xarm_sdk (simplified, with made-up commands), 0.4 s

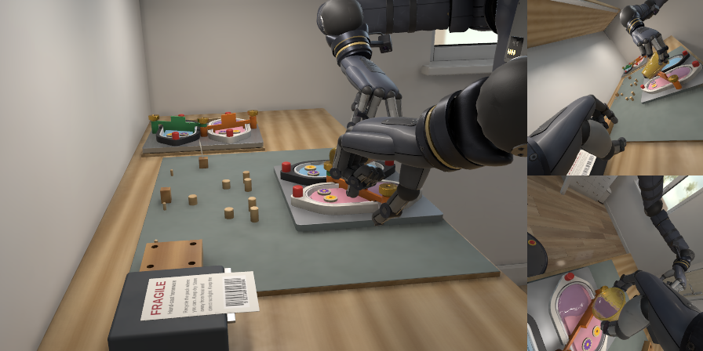R 436 92 136, 20 12 -97, -48 88 1, 54, tips 16 12 125, 23 81 126, 7 80 125, -10 43 56, -22 41 51. L 523 368 146, 19 -36 -91, -42 81 -41, 17, tips 15 -24 124, 15 -69 125, 6 -43 74, -10 -40 66, -21 -39 60. Base. Camera 683 869 360, -8 -94 -33, -99 10 -3
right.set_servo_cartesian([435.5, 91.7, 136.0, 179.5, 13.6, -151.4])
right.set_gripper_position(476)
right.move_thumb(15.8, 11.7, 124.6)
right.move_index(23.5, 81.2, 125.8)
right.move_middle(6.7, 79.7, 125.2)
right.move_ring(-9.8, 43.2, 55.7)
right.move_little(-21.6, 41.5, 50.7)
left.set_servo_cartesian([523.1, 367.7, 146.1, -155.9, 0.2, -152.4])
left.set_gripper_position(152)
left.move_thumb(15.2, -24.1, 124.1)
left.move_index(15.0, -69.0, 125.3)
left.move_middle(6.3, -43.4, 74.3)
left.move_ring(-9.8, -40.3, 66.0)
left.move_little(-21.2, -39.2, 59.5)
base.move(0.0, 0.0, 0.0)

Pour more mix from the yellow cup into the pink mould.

right.set_servo_cartesian([436.8, 92.3, 136.2, 179.6, 11.3, -151.4])
right.set_gripper_position(346)
right.move_thumb(16.5, 22.4, 123.7)
right.move_index(22.9, 75.9, 125.6)
right.move_middle(6.3, 74.1, 123.8)
right.move_ring(-10.0, 43.4, 55.5)
right.move_little(-21.2, 41.5, 50.7)
left.set_servo_cartesian([523.1, 367.5, 146.2, -155.9, 0.3, -152.4])
left.set_gripper_position(151)
left.move_thumb(15.1, -23.9, 124.1)
left.move_index(15.4, -68.6, 125.4)
left.move_middle(6.0, -43.4, 74.5)
left.move_ring(-9.7, -40.3, 65.6)
left.move_little(-20.6, -39.3, 59.5)
